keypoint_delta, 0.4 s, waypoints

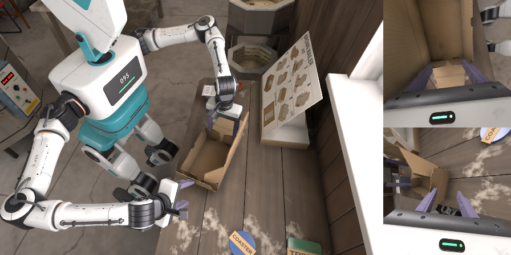R -71 764 314, 36 78 51, -30 61 -73, 64. L 72 789 590, -1 100 0, -89 -1 45, 98. Base. Camera 1634, -6 79 62, 100 7 0

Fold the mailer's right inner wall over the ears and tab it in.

R522504549506494506502506488 L499511501495499502503501498 B500500500
